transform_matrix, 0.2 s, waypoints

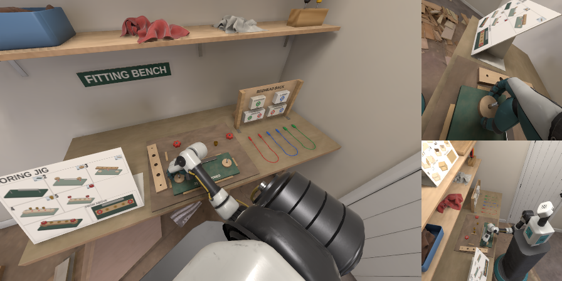R 428 -181 44, 0 0 -100, 70 71 0, 46, tips 15 14 125, 24 75 125, 5 75 125, -10 43 55, -22 42 51. Base. Head -42 46. Camera 50 -58 699, 51 -47 -72, -68 -74 0
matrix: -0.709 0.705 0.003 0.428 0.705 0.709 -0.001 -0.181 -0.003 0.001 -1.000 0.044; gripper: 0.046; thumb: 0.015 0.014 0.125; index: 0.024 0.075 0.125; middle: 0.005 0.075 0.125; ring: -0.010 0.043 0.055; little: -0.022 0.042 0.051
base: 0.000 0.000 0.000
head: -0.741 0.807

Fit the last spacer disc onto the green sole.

matrix: -0.709 0.705 0.004 0.427 0.705 0.709 -0.001 -0.181 -0.003 0.002 -1.000 0.043; gripper: 0.032; thumb: 0.016 0.033 0.122; index: 0.023 0.065 0.124; middle: 0.005 0.065 0.123; ring: -0.011 0.044 0.055; little: -0.021 0.041 0.051
